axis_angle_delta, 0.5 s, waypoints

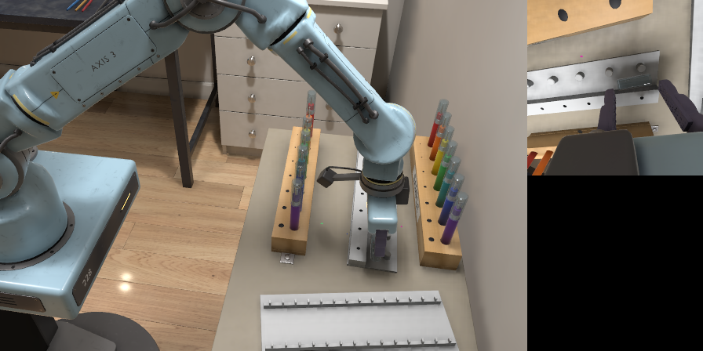R 657 111 48, 11 0 -99, 1 -100 0, 56. Camera 546 -500 684, -11 74 -67, 99 15 1

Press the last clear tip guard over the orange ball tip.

position: 0.0 -0.2 -2.6; rotation: -0.03 1.00 -0.09 6.2
